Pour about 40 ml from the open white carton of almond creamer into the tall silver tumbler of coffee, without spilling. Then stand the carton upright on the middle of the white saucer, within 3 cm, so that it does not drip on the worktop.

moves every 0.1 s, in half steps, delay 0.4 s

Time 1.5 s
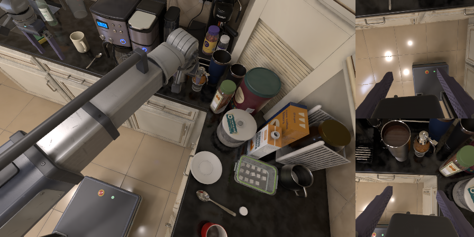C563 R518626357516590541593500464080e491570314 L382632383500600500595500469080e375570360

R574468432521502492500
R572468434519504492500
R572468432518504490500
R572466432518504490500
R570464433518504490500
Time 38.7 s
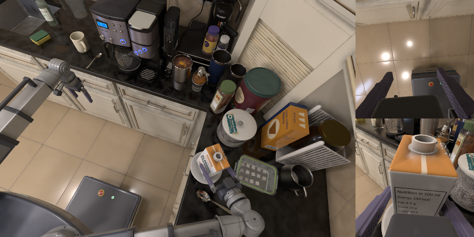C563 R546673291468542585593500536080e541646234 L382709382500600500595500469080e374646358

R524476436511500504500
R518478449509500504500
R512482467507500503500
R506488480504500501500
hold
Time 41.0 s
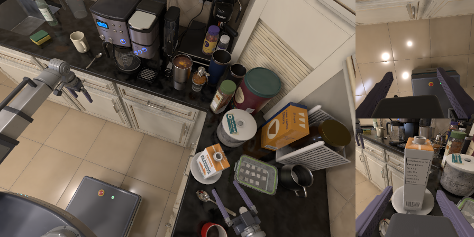C563 R555667267466533588593500536080e550646213 L382709382500600500595500469080e374646358

done
